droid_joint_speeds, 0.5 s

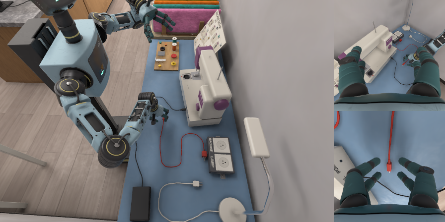R joints 69 54 -99 127 50 -70 -95, 394 -145 51, 26 8 -96, -96 10 -25, 37, tips 19 -26 131, 19 27 131, -19 27 131, -19 -27 131. L joints 59 48 -19 138 -100 83 -66, 416 87 448, 57 -65 -50, -76 -65 -2, 112, tips 19 66 131, 19 -66 131, -19 -66 131, -19 66 131. Torso joints 670. Base. Camera 429 -621 867, 0 54 -84, 100 -3 -2

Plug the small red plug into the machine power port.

[-0.04, -0.30, 0.01, -0.52, 0.41, -0.10, -0.29, 0.81, 0.000, 0.015, 0.000, 0.000, -0.011, 0.000, 0.000, -0.013, 0.000, 0.000, 0.013, 0.000, 0.00, 0.00, 0.00, 0.00, 0.00, 0.00, 0.00, 0.00, 0.000, 0.000, 0.000, 0.000, 0.000, 0.000, 0.000, 0.000, 0.000, 0.000, 0.000, 0.000, 0.000, 0.000, 0.000, 0.000]
